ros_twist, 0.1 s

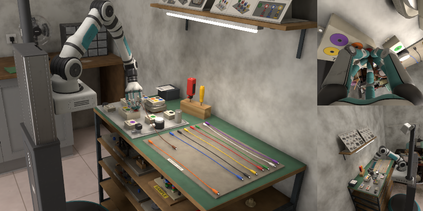R 481 92 78, -9 -44 -89, -17 -88 45, 13, tips 0 -17 142, 14 -5 146, 9 10 144, -8 10 144, -14 -4 145. Base. Camera -353 -1459 817, 50 78 -38, 85 -53 2

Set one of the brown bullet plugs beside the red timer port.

twist: {linear: {x: 0.002, y: 0.011, z: 0.035}, angular: {x: 0.00, y: 0.00, z: 0.00}}
gripper: {position: 0.012}
thumb: {thumb_x: 0.000, thumb_y: 0.010, thumb_z: 0.000}
index: {index_x: 0.000, index_y: 0.000, index_z: 0.000}
middle: {middle_x: 0.000, middle_y: 0.000, middle_z: 0.000}
ring: {ring_x: 0.000, ring_y: 0.000, ring_z: 0.000}
little: {little_x: 0.000, little_y: 0.000, little_z: 0.000}
cmd_vel: {linear: {x: 0.000, y: 0.000}, angular: {z: 0.00}}
